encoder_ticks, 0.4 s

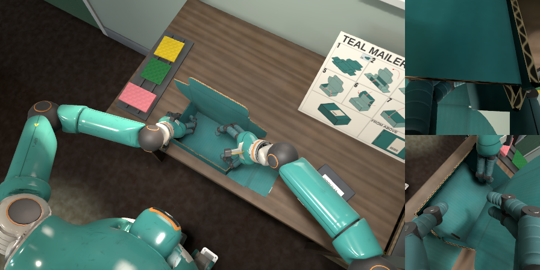R joints 83 56 -81 103 114 -38 5, 449 -2 145, 1 71 -71, 72 48 49, 55, tips 0 -44 146, 12 28 147, -12 30 147. L joints 54 53 -66 119 -156 78 171, 485 167 38, 62 1 -78, -1 100 0, 15, tips 0 17 144, 12 -16 146, -12 -13 144. Torso joints 484. Base. Camera 228 -149 1042, 22 23 -95, 51 -85 -8
2990,2683,1125,3219,3350,1619,2104,55,0,-44,146,12,28,147,-12,30,147,2665,2649,1297,3404,278,2936,3998,15,0,17,144,12,-16,146,-12,-13,144,484,0,0,2048

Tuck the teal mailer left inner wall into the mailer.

2999,2608,1138,3174,3327,1625,1981,28,0,-25,146,12,18,147,-12,19,147,2666,2651,1298,3407,277,2936,3999,0,0,-2,135,12,1,138,-12,4,136,483,0,0,2048
